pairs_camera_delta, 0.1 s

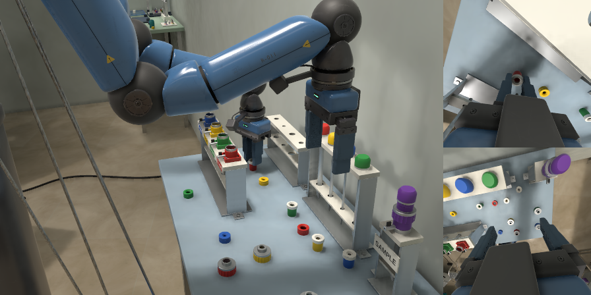R 183 9 748, 4 90 43, 24 41 -88, 94. L 88 31 1208, 4 90 43, 63 31 -71, 24. Base. Camera 584, -4 -90 -43

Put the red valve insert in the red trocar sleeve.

R: position x=+0 y=+0 z=+0 | L: position x=-1 y=-4 z=-2 rotation rx=+0.0 ry=+0.7 rz=+0.3 grip=-24 | base forward=+0 left=+0 turn_left=+0.0
